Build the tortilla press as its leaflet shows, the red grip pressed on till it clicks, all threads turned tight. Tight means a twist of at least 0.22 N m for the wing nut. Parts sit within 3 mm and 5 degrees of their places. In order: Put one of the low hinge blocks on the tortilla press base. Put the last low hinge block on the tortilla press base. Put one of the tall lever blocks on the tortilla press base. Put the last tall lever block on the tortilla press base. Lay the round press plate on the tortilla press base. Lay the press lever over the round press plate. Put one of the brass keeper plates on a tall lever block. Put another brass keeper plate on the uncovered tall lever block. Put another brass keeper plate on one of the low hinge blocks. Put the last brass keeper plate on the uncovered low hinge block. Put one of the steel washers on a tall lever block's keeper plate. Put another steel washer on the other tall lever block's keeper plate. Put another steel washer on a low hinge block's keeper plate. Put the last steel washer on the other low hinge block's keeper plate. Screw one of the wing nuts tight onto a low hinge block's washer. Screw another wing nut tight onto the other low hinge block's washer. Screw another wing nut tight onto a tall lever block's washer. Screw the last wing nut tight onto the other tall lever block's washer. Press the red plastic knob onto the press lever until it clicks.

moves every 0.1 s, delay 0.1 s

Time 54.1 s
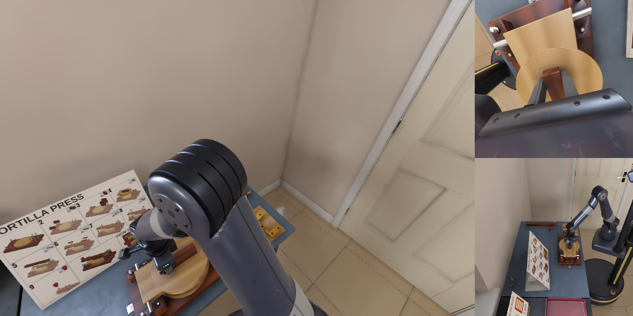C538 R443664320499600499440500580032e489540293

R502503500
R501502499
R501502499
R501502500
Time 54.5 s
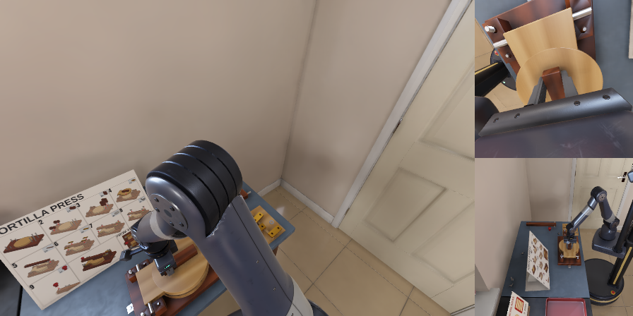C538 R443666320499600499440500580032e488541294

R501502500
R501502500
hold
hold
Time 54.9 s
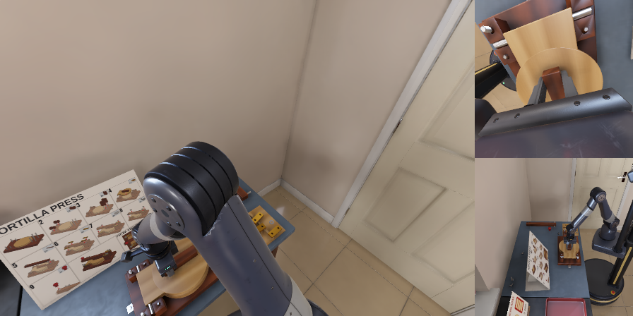C538 R443668320499600499440500580032e486542295

hold
R501500500500500500512
hold
hold
hold
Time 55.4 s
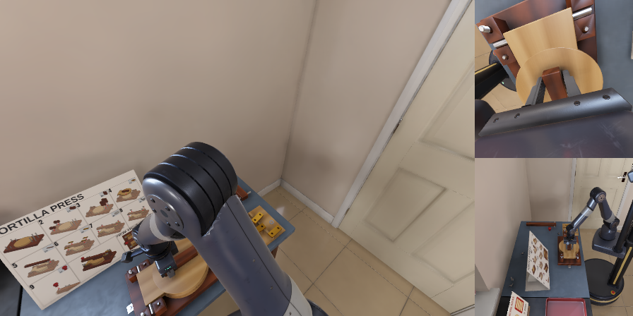C538 R443668320499600500440500580042e486542295

R502494500
R502483502499499500500
R504474511499496500500
R507470524500491500500
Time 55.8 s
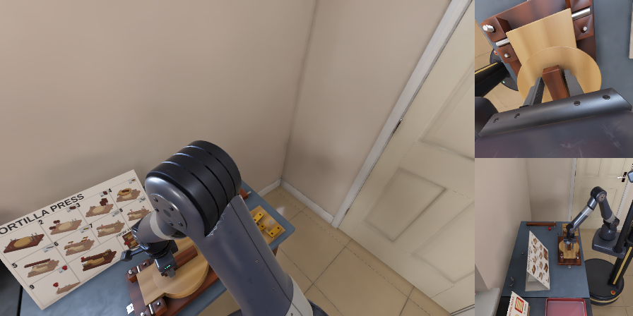C538 R443665321499600499440500580044e488541294

R512474536500486500505
R515482544500483500500
R516489548501481500500
R518495548501480500500
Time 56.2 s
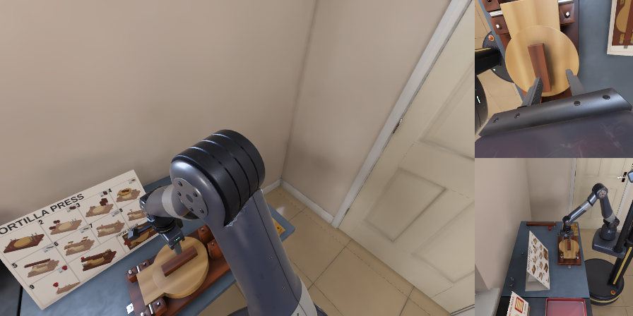C538 R447654335499600499426500567049e495538297

R520499548500480500504
R521501547500481500500
R523503548501480500500
R524505546501480500500
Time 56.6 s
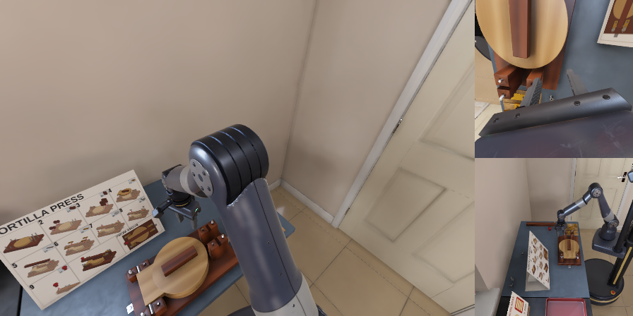C538 R456653356500600499409500542053e498542307

R525506544501481500503
R526507544501480500500
R527508543501480500500
R529509542501481500500
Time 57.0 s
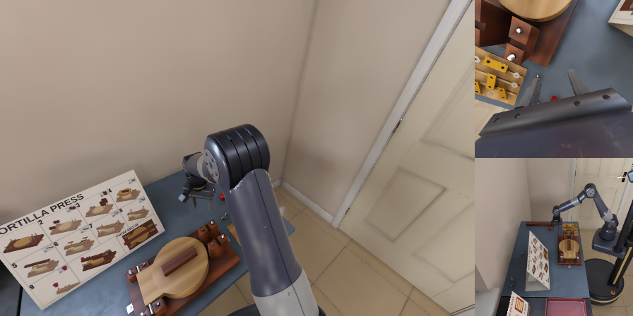C538 R466656376500600499401500513056e501547319

R530509541501481500500
R530509540501480500500
R531510540501480500503
R533511538501481500500
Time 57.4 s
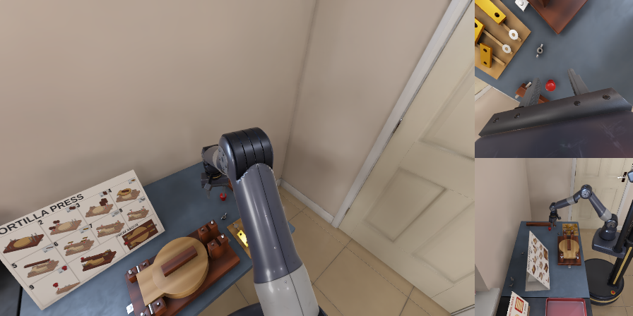C538 R479660395500600500401500483056e505555330

R534511537501481500500
R534511536501482500500
R532511533501483500500
R529510528500485500500
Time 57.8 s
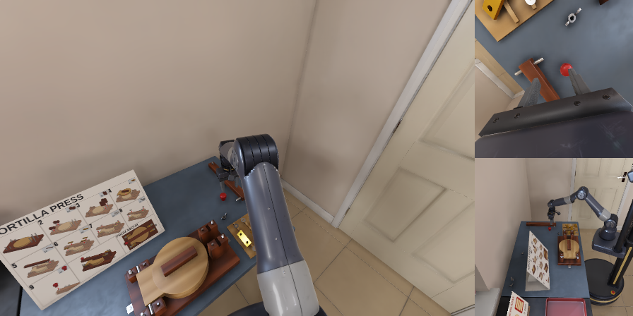C538 R492665410500600500409500458059e512565341

R522507521500489500500
R513504512501493500500
R507501505
R503500501
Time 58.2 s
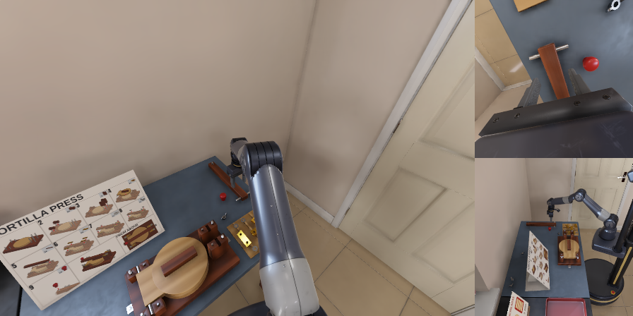C538 R503669421500600500420500440059e516573347

hold
hold
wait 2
R500499499500499500500
hold
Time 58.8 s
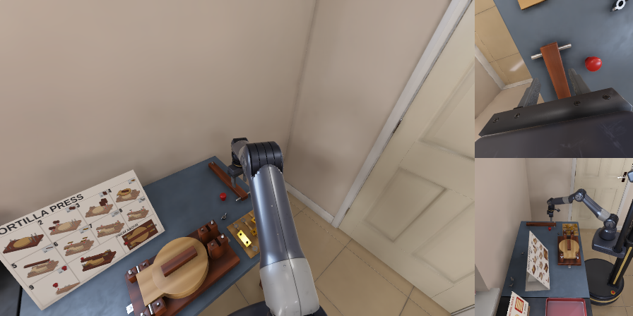C538 R504669422500600500420500440059e517573347

R500500499500500500500
R500500499
hold
hold
hold
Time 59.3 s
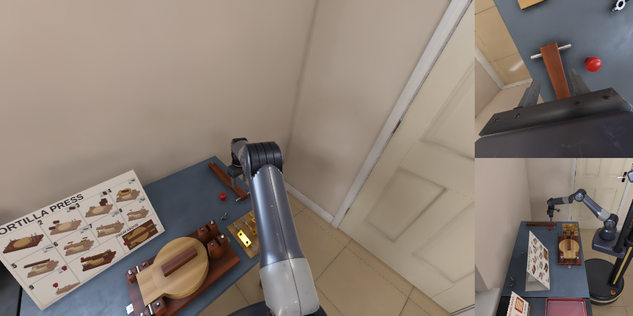C538 R504669422500600500420500440059e516574347

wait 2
R496507504
R491515510
R487523515
R485526517
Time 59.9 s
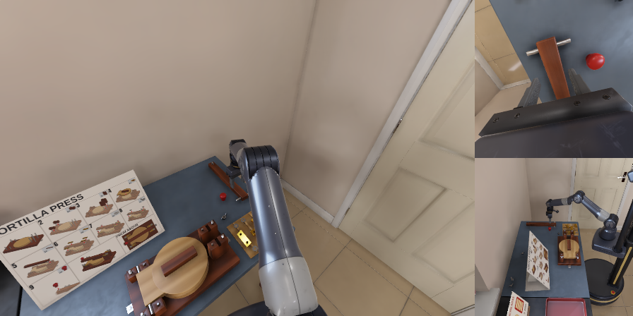C538 R501674425500600500420500440059e515578349

R487524514500501500500
R491517510
R495512505
R498509501
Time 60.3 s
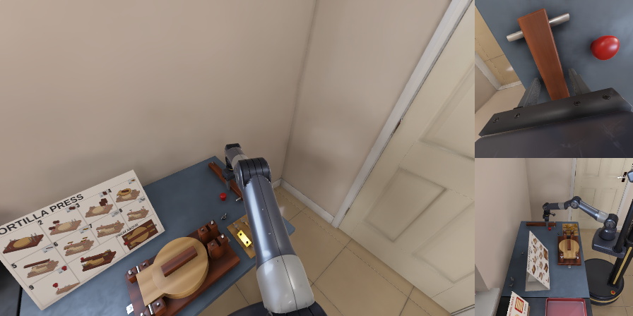C538 R496684431500600500420500440059e512592354

R500504500
hold
R501499499
R501499499500500500468
hold
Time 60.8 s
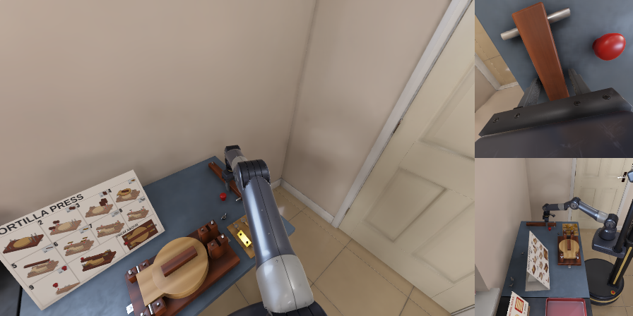C538 R496686431500600500420500440059e512595355

hold
hold
hold
hold
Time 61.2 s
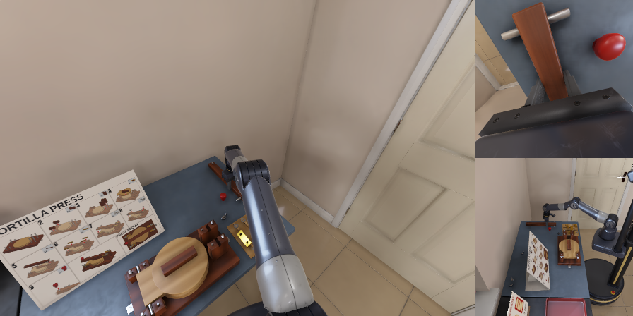C538 R496685431500600500420500440039e512595355

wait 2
R499489496500498500500
R497477490500496500500
R493466480501491501500
R490462470501486501500
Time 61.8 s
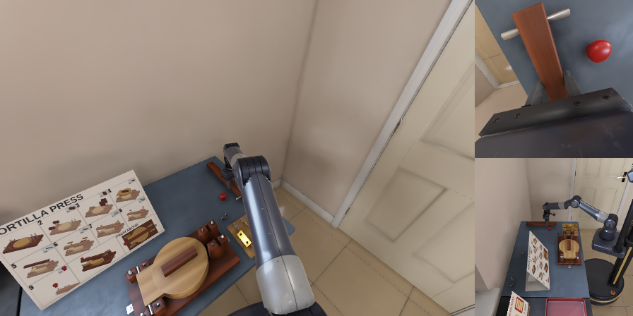C538 R495680428501600500423500437038e511590353

R487463462500483500500
R486469459500482500500
R484472456500480501500
R484473455500480501500
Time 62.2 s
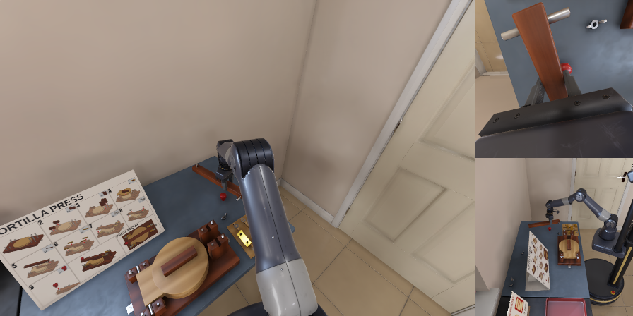C538 R489666411500600500442500418038e509568342

R484476454500480500500
R484478453500479500500
R484480452500478501500
R483481452500479501500
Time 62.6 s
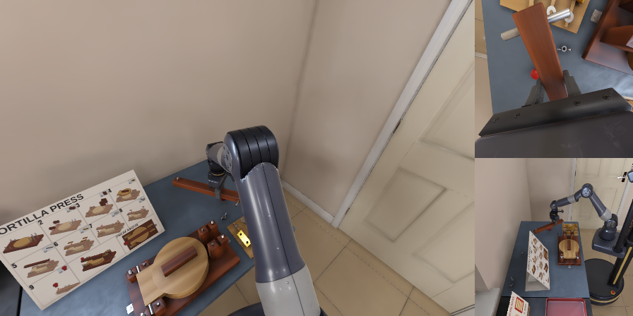C538 R481656391501600500472500404038e507552328

R483482452500479501500
R483484452499478501500
R484486451499478501500
R483487450500478501500
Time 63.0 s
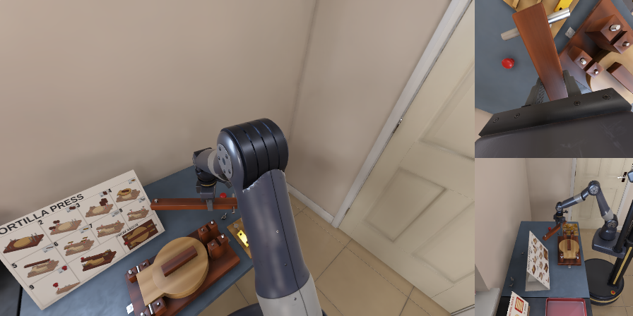C538 R475650373500600500501500400038e506542313

R482489450500478501500
R482493450499478500500
R483498450499477500500
R483503451500478501500
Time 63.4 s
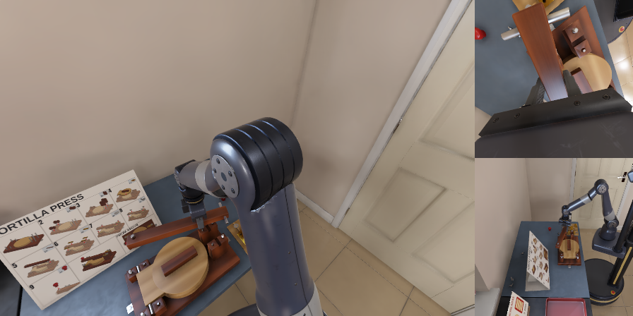C538 R466646349501600500538500408038e506535300

R487512461500483501500
R491519472499488501500
R495517485499493501500
R499512495
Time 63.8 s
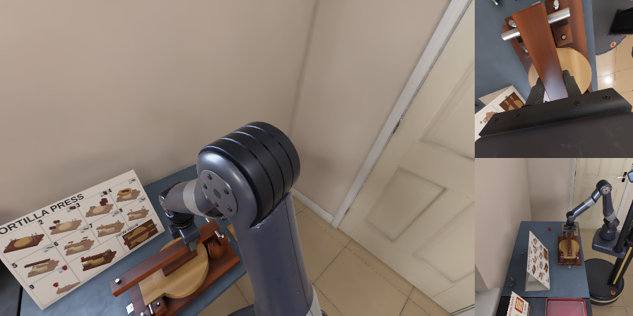C538 R460653334501600500559500419038e504534293

R501505499
hold
R500498500499500501500
hold
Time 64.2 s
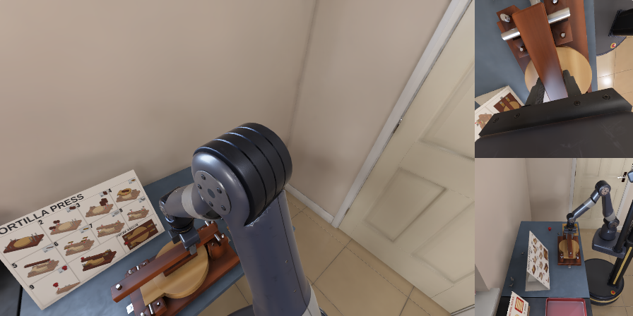C538 R460655333501600500560500420038e502535294

R501499500
hold
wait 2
R502499500
hold
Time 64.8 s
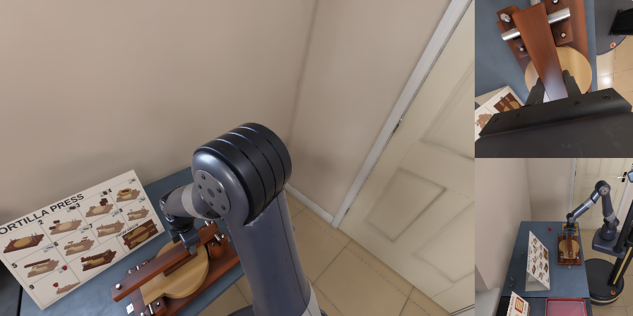C538 R460655333500600500560500420038e502535295

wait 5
R500499499
R499500499
R499501499
R500502499
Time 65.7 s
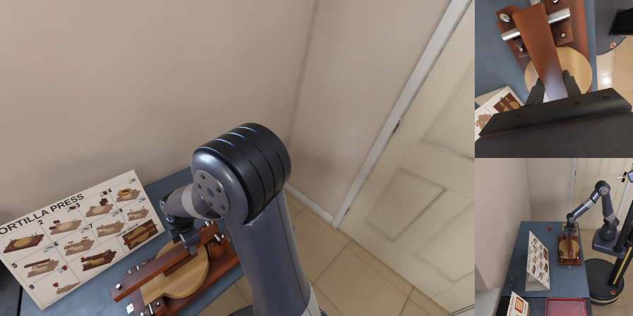C538 R460656333501600500560500420038e502535295

R500503499
R501504500
R501504500
R501504500500500502500
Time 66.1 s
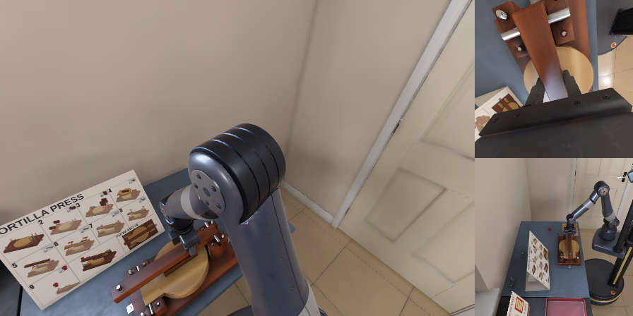C538 R460657333501600500560500420038e500536296

R501504499
R501504499
R501504500
R501504500
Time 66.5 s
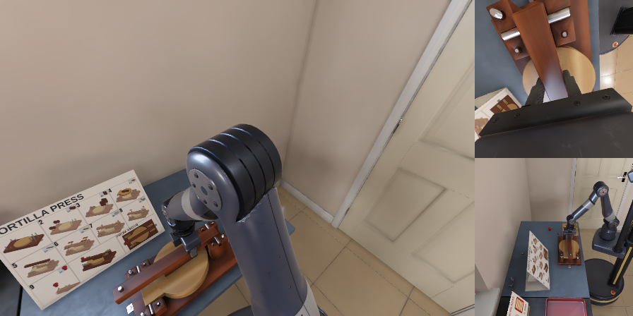C538 R460660333499600500560501420038e499536297

R501502499
R501500499
hold
hold
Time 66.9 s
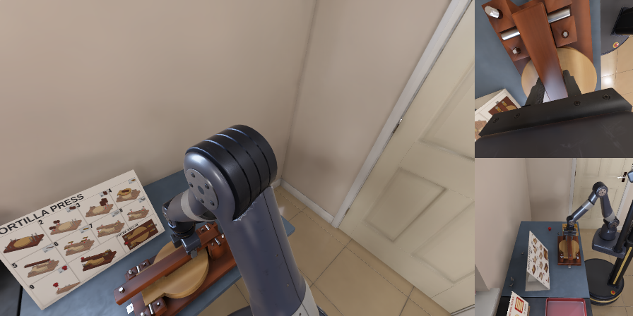C538 R460662333500600500560501420038e498537298

R501500500500500500512
hold
hold
hold
R502493499
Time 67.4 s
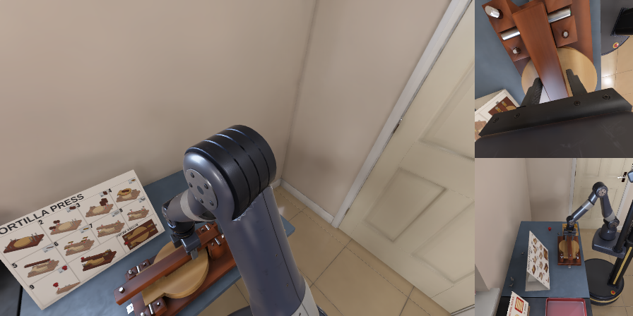C538 R460662333500600501560500420050e498537298

R504482499499502500500
R514474501500508500508
R529471503500517500500
R542478504500525500516
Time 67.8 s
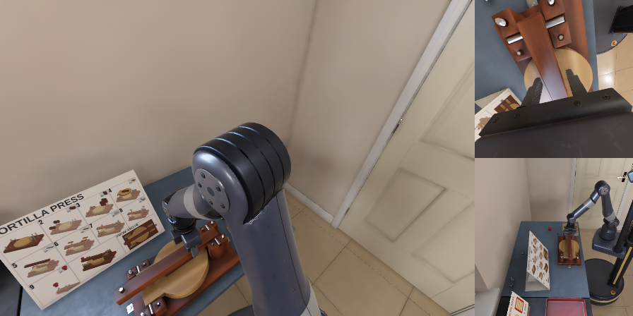C538 R463655333500600500556500417051e504534294

R550489508500530500500
R552501511500532500508
R551509515500533500500
R549514519500534499507
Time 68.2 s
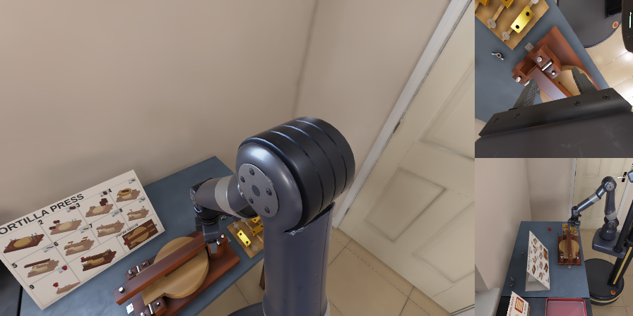C538 R482650336499600500516500401075e516530289

R547518523500534499500
R544520525500532499500
R543522528500532499500
R540524530500531499500
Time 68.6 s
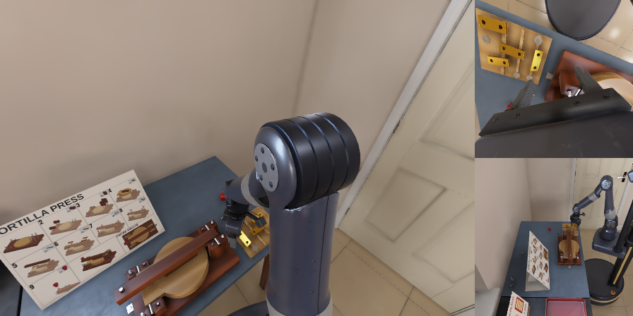C538 R503657346499600500466500406082e520532298

R536526532500529499500
R531526531501526499503
R525525528501522499500
R518521521500516500500
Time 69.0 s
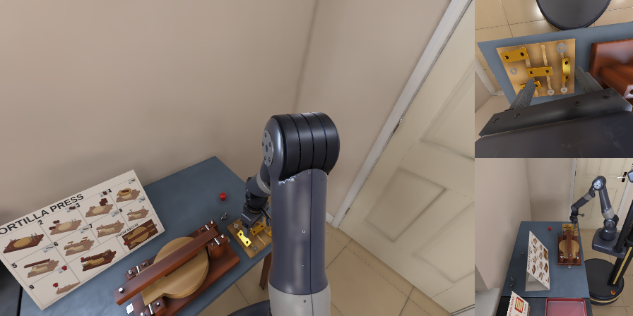C538 R517667357500600500432499427082e524539314

R510514512500509500500
R504507504501504499500
R501503501
hold
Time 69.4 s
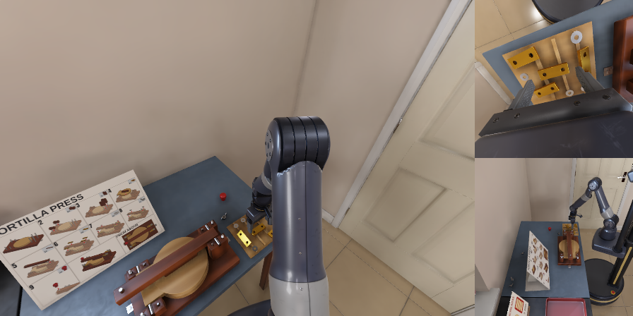C538 R524675365500600500418500443085e526544322

hold
hold
hold
hold
hold
R500499500
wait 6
R500507499
